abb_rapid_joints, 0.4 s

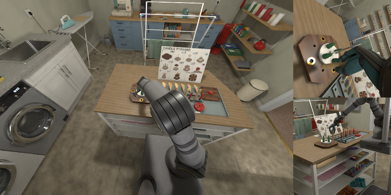R joints -69 25 -39 110 -20 17 29, 484 227 141, 10 -24 -97, 93 37 1, 11, tips 14 26 105, 20 50 105, 6 49 106. Torso joints 587. Base. Camera 11 167 709, 58 6 -81, 11 -99 0
MoveAbsJ [-69.0,25.3,-38.9,109.9,-20.5,16.9,29.0], vmax, fine, tool0;
g_MoveTo 11.2;
Set_thumb [13.7,26.0,104.5];
Set_index [19.9,50.3,104.9];
Set_middle [5.8,49.2,106.1];
Set_torso [586.6];
Set_base [0.0,0.0,0.0];

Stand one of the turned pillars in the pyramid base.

MoveAbsJ [-63.7,34.3,-27.8,93.9,-15.9,21.5,23.6], vmax, fine, tool0;
g_MoveTo 0.0;
Set_thumb [13.7,40.0,100.0];
Set_index [18.9,44.9,103.1];
Set_middle [4.9,39.7,101.1];
